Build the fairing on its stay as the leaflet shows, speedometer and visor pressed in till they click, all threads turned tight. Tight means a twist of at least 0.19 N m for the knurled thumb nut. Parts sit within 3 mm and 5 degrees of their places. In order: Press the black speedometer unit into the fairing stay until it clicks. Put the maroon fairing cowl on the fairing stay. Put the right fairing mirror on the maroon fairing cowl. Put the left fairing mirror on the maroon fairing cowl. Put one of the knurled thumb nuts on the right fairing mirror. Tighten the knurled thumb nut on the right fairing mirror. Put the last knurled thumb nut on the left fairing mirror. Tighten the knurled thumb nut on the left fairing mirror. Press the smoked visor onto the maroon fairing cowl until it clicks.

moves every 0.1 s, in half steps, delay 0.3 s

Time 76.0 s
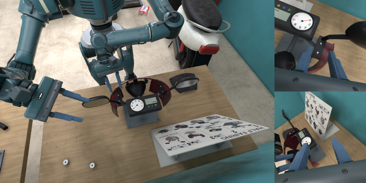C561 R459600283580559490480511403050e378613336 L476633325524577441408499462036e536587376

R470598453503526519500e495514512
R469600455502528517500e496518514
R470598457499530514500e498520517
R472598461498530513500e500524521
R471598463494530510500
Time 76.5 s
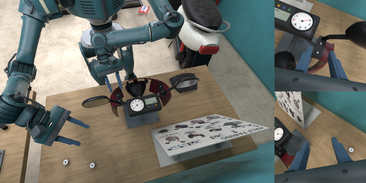C561 R451626270564574479457512410050e378616339 L476633325524577441408499462036e536587376

R473600467491528505500
R475600470489528501500
R472600474488528499500
R473600480489526497500
R477600487487524493500
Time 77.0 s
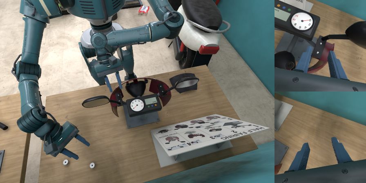C561 R444653260549578461435504424050e378624345 L476633325524577441408499462036e536587376

R485594490490518494500
R496586488493512495500
R506562486494506497500
R509540484497504499500
R509516486
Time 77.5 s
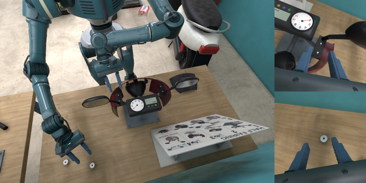C561 R438678256542572445421500439050e381631353 L476633325524577441408499462036e536587376

hold
hold
hold
R502512495
R506524490
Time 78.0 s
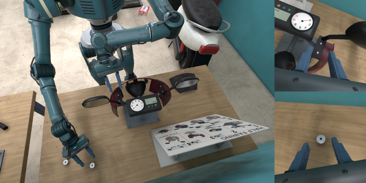C561 R440686253542571443419500441050e386632351 L476633325524577441408499462036e536587376

R513530482
R515530478
R515528478
R513524482
hold
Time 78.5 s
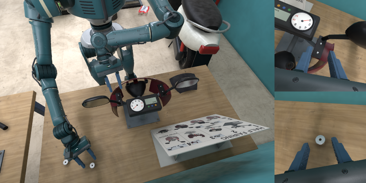C561 R442691250542571443419500441050e392630348 L476633325524577441408499462036e536587376

R503504496
hold
R500500500
R500500500500500500460
R500500500500500500460
R500500500500500500460
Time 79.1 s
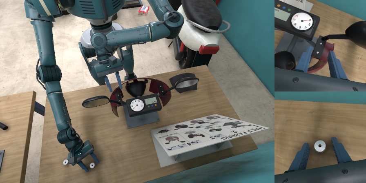C561 R444695247542571443419500441050e397629345 L476633325524577441408499462036e536587376

R500500500500500500463
hold
hold
R499498498
R499486498
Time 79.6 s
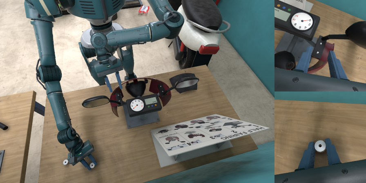C561 R444695247542571443419500441023e397629345 L476633325524577441408499462036e536587376

R500468500500498500500
R505446504500496500500e473506510
R508428507500492500500
R517410516500480500500
R524402523500470500500
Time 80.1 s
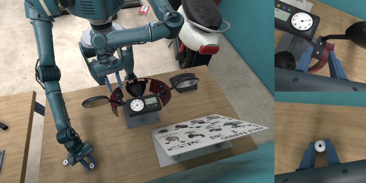C561 R444690247542571443420500440022e393629346 L476633325524577441408499462036e536587376

R529400528500464500500
R530398527502462499500
R530396527502462499500
R530396527500462500500e493470474
R528398526500462500500
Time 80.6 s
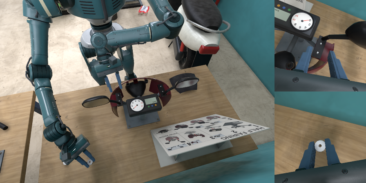C561 R449666252553571454435500424022e384625344 L476633325524577441408499462036e536587376

R527398524500462500500
R527396524500462500500
R525398525502462499500
R523400522502464499500
R522406520500466500500
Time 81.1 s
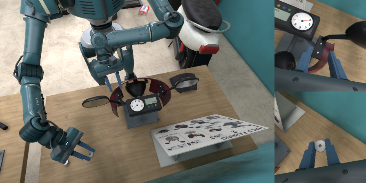C561 R456639259566571475464500407022e384615336 L476633325524577441408499462036e536587376

R517428516500474500500
R512452509500484500500
R505478504
R501492502500498500500
R500500500
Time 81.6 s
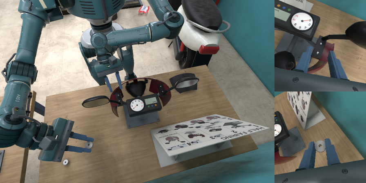C561 R462616264571571495492500400022e389604328 L476633325524577441408499462036e536587376

hold
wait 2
B500501500
B498504500
B496508500
B493512500
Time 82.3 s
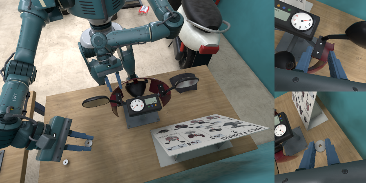C561 R462614265571571496494500400022e389604328 L476633325524577441408499462036e536587376

B491516500
B489520500
B488524500
B486528500
B485531500
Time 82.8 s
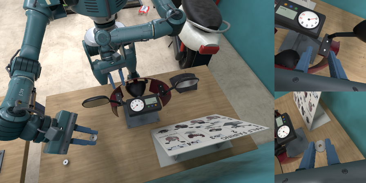C561 R467614271571571496494500400022e394604334 L481633331524577441408499462036e541587382

B483533500
B482535500
B481536500
B480538500
B479539500
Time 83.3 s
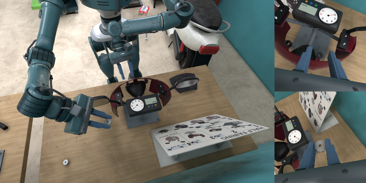C561 R478614285571571496494500400022e405604349 L492633345524577441408499462036e552587396

B479540500
B479539500
B480539500
B480538500
B481537500
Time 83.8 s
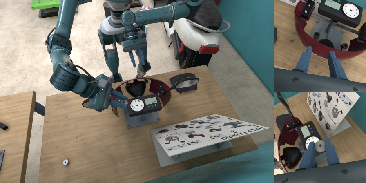C561 R492614304571571496494500400022e419604367 L506633364524577441408499462036e566587415

B482535500
B483533500
B484530501
B486526501
B488523500
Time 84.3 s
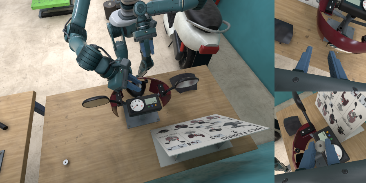C561 R505614321571571496494500400022e432604384 L519633381524577441408499462036e579587432

B490520500
B492516500
B494512500
B496508500
hold
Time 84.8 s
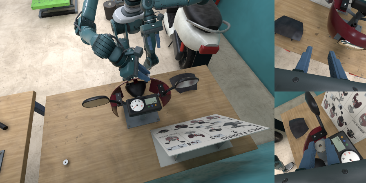C561 R514614331571571496494500400022e440604394 L528633391524577441408499461036e587587442

hold
hold
hold
hold
R507512505500496500500
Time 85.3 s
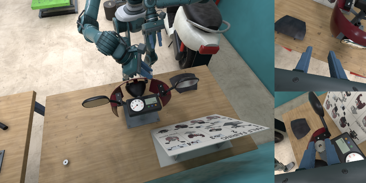C561 R515614333571571496494500400022e442604396 L529633393524577441408499461036e589587444

R513530511500490500500
R517556514500484500500
R515574510500482500500
R519582506500488500500
R522574502
